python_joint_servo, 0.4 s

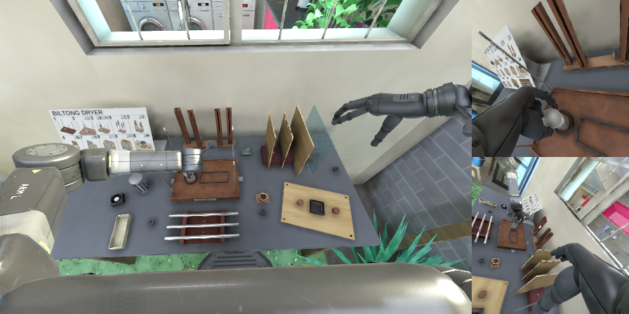R joints 108 91 -102 110 123 -57 -44, 385 -347 374, 12 17 -98, 56 80 21, 96, tips 15 -12 123, 21 106 124, 4 106 125, -13 107 122, -28 104 102. L joints 68 34 -104 101 34 -89 126, 449 185 88, 0 0 -100, -71 -71 0, 13, tips -2 -28 124, 30 -67 126, 6 -45 70, -10 -42 62, -22 -41 56. Torso joints 369. Base. Head -2 54. Camera 66 -5 712, 59 -2 -81, -3 -100 0
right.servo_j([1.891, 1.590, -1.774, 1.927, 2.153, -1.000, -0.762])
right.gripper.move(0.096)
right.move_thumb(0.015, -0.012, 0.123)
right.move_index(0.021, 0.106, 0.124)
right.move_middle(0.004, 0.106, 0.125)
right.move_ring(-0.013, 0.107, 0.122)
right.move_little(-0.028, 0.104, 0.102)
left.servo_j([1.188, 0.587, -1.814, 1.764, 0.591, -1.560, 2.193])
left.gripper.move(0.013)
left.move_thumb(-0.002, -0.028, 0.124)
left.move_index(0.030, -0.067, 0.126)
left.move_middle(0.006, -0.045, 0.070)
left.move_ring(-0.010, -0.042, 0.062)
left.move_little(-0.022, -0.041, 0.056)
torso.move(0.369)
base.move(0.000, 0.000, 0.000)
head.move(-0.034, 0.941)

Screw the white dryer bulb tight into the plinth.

left.servo_j([1.188, 0.589, -1.815, 1.765, 0.588, -1.561, 2.194])
left.gripper.move(0.015)
left.move_thumb(-0.007, -0.026, 0.124)
left.move_index(0.035, -0.069, 0.125)
left.move_little(-0.021, -0.041, 0.056)
head.move(-0.035, 0.941)
